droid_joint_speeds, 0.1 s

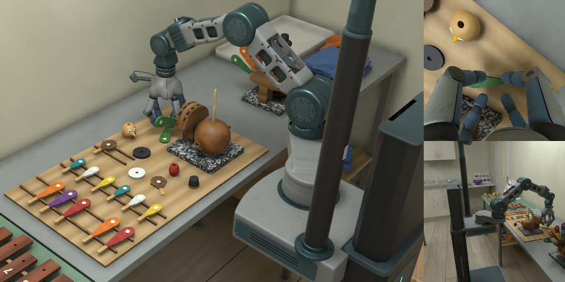R joints 53 -59 47 77 1 56 106, 632 -81 58, 0 -1 -100, -17 -98 1, 45, tips 0 -33 158, 31 0 157, 0 31 157, -31 0 157. Torso joints 586. Base. Camera -515 1151 1114, 51 -66 -56, -76 -64 6

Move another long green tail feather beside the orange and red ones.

[0.07, -0.11, 0.07, -0.04, 0.01, -0.03, 0.03, 0.76, 0.000, 0.000, 0.000, -0.011, 0.000, -0.005, 0.000, -0.014, -0.005, 0.014, 0.000, -0.005, -0.003, 0.000, 0.000, 0.00]
